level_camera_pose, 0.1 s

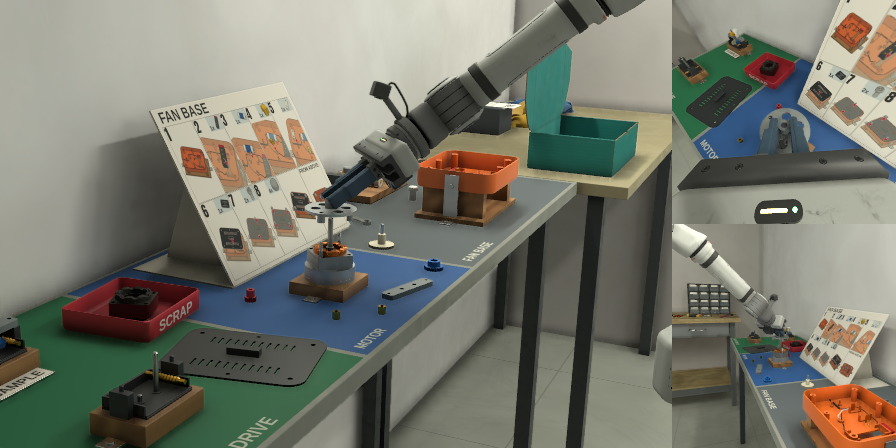R 6 356 1461, -77 57 -27, -33 -1 94, 16. Camera 498, 1 26 97, 100 -2 0
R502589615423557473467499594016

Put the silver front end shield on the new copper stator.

R502590615422557473467499594000
